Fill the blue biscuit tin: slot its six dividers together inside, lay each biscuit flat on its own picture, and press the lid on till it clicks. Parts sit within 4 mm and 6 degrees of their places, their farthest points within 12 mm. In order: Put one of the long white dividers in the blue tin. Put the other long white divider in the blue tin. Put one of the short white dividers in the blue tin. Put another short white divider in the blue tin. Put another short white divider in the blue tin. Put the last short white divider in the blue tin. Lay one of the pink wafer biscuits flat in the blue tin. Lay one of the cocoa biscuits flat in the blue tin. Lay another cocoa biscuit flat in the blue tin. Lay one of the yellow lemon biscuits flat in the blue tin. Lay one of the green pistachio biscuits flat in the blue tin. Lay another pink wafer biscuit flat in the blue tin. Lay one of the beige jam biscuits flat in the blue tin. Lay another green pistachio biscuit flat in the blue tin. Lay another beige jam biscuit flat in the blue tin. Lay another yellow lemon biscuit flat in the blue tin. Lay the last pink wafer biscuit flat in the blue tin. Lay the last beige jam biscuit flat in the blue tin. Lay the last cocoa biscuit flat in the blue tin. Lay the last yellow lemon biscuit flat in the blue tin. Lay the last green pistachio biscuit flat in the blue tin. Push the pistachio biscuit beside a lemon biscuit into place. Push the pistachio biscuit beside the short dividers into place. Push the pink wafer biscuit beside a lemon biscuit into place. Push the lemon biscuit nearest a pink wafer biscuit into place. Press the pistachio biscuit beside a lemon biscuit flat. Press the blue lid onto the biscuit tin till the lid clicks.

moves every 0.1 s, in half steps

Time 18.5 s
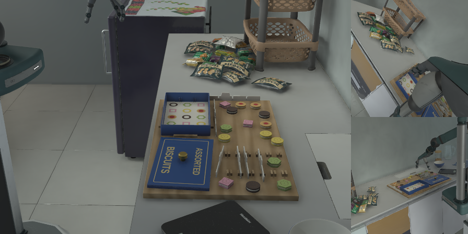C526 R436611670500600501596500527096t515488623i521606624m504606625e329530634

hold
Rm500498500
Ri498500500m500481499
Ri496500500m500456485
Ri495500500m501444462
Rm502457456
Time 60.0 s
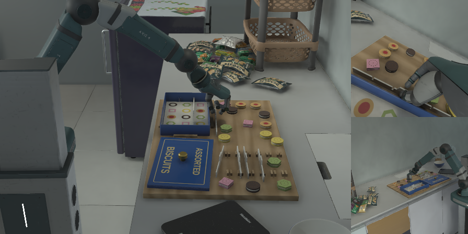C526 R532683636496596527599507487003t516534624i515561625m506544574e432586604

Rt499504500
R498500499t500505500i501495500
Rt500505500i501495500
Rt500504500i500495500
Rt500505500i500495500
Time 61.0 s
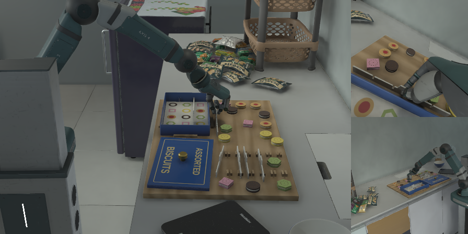C526 R532684636497596527599507487000t515540624i516553625m507544571e431586604

R500484500m500500497
R500464500
R496440498t501507497m500500497
R487430495501500498500
R457442487501500494500
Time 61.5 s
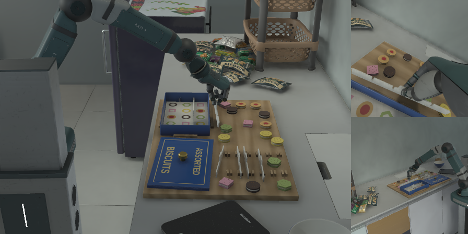C526 R531673635497596527599506487000t515541625i516554626m506544567e426582602

R426464478501500489500m500501498
R408484473502500487500
R405496472502500487500
R408504473501500489500
R418502476501500489500
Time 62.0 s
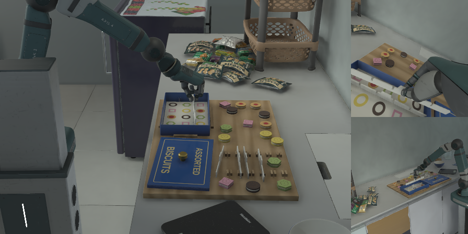C526 R510668629508595529599496487000t515540624i516554626m506545565e403574597

R438502482502500492500
R457502487500500496500
R479502494
hold
hold
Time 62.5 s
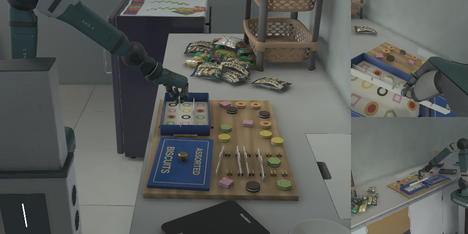C526 R500669626512595530599492487000t515540624i516554626m506545565e393573594

hold
hold
B501500500
B510500500
B524500500
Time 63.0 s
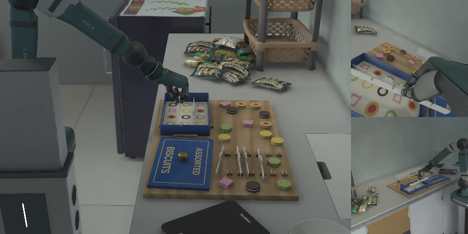C526 R500669627512595530599492487000t515540624i516554626m506545565e394573595

B537500500
B540500500
B532500500
B516500500
hold
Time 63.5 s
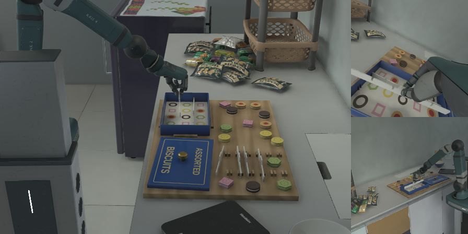C526 R500669643512595529599492487000t515540624i516554626m506545565e393573611

hold
hold
hold
hold
hold
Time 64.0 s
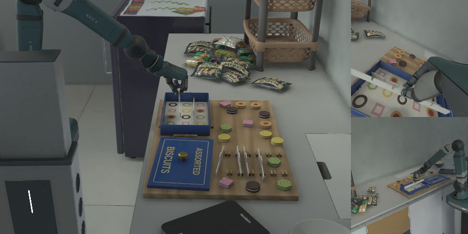C526 R500669643512595530599492487000t515540624i516554626m506545565e393573611

R497504492502504501500
R496510482502508501500
R496512478504508502500
R496510482502506501500
R498512490502504501500
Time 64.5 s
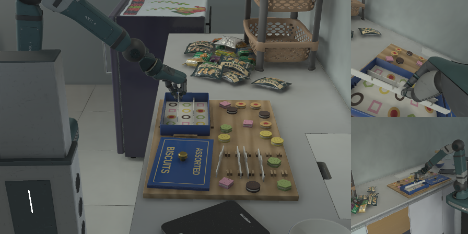C526 R499671639512594531598493482000t515540624i516554626m506545565e393573611

R500514496
R501514498
R501512498
R499512497
R499512497
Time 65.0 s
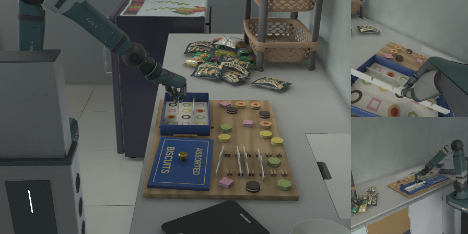C526 R499674639513594531598493481000t515540624i516554626m506545565e395573611

R500512500
R500510500
R500506500
hold
hold
R502502501t502507498i501491497
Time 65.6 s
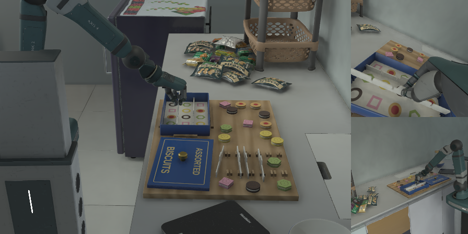C526 R499676639512594531598493481000t515540624i516554626m506545565e397573611

R503506499
R500506500
R498506499
R496504500
R496504500
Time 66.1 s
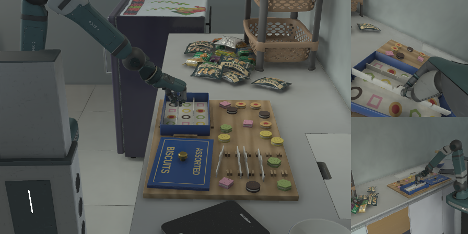C526 R499678638512594531598493481000t515540625i516553626m506545565e398573612

R497508501
R500514500
R503512499
R503506499
R503502499
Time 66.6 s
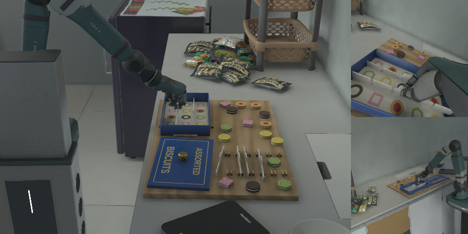C526 R499680639512594531598493481000t515540625i516553626m506545565e399574612

R503504499
R502506501
R500508500
hold
R498506499
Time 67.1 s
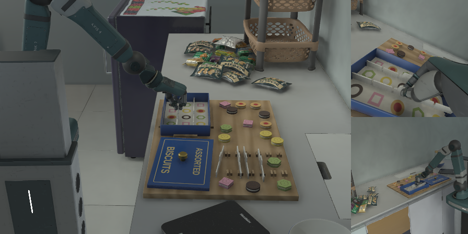C526 R499681639513594531598493481000t516540625i516553626m506545565e400574612

hold
hold
R500492500
R500480500499500502500
R500474500
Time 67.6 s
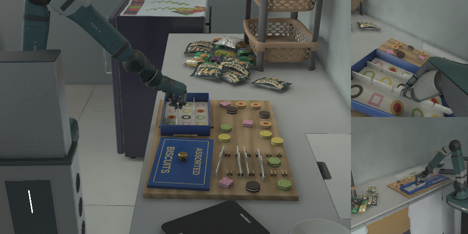C526 R499679638512594531598494481000t516540625i516553626m506545565e399574612

R500474500
R500484500
hold
hold
hold
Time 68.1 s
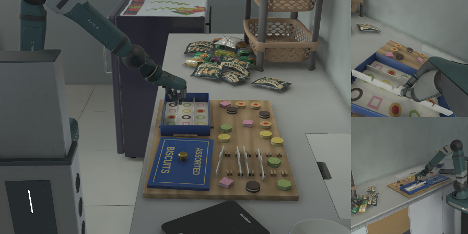C526 R499676638512594531598494481000t516540625i516553626m506545565e396573611

R502500501497498496500
R502500501496494495500
R500502500496494495500
R500502500497496496500
hold
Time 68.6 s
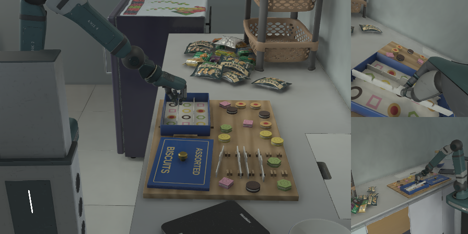C526 R499676638514595529598490485000t516540625i516553626m506545565e397573611

hold
R502502501
R504506502498498499500
R502506501
R497506501
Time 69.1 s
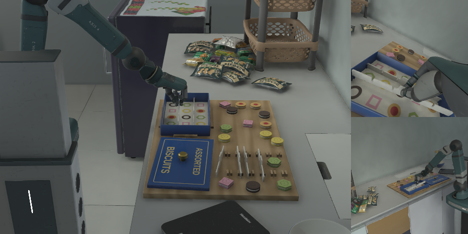C526 R499677639514595528598489486000t516540625i516553626m506545565e398573612

R496504500
R496506500
R498512499
R500516500
R502514501
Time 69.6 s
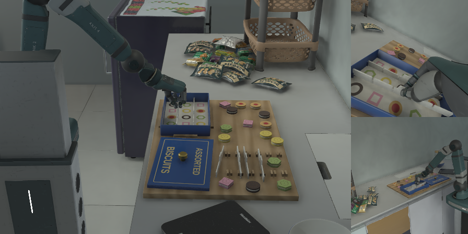C526 R499679638514595528598489486000t516540625i516553626m506545565e399574612

R502506501
R503502499
R503502499
R500506500
R500508500
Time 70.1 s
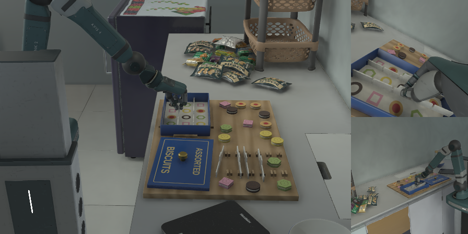C526 R499681639514595528598489486000t516540625i516553626m506545565e400574612

Rt500508497i501492497
R500502500
hold
hold
R500506500
